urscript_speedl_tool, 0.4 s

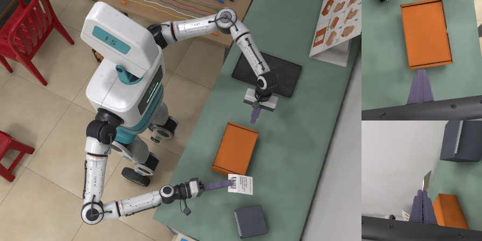R 140 1421 294, 98 9 19, -9 100 1, 0. L 265 1422 577, -9 97 -24, -93 1 37, 0. Base. Camera 2422, -4 93 38, 100 4 0

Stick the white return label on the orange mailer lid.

speedl(in_tool([-0.213, 0.013, 0.042, -0.01, 0.36, 0.03]), a=5) # right
rq_move(254) # right
speedl(in_tool([0.000, 0.000, 0.000, 0.00, 0.00, 0.00]), a=5) # left
rq_move(255) # left
set_base([0.000, 0.000, 0.000])
